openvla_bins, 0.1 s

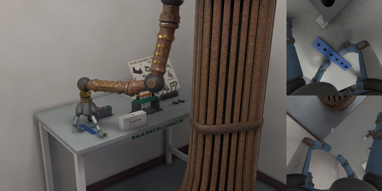R 498 -112 2390, 2 93 35, -62 -27 74, 32, tips 0 -25 163, 146 0 157, 0 26 163, -146 0 157. L -329 201 2060, 1 94 35, 77 -23 60, 43, tips 0 31 162, 145 0 157, 0 -31 162, -146 0 157. Base. Camera 909, -1 -94 -35

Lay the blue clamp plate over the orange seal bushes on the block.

128 128 128 128 128 128 42 128 128 128 128 128 128 128 128 128 128 128 128 128 128 128 128 128 128 45 128 128 128 128 128 128 128 128 128 128 128 128 128 128 128
